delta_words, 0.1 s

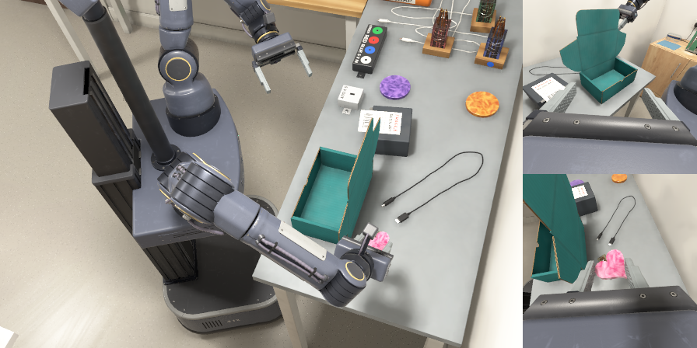R 92 1156 544, 36 65 66, 88 0 -47, 49. L -87 1127 1020, 36 32 -88, -93 0 -38, 110. Base. Camera 2178, -12 83 54, 99 14 0

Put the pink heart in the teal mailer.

R left 43 up 31 away 8 tipaway 0 close 10 L tipaway 0 B500500500
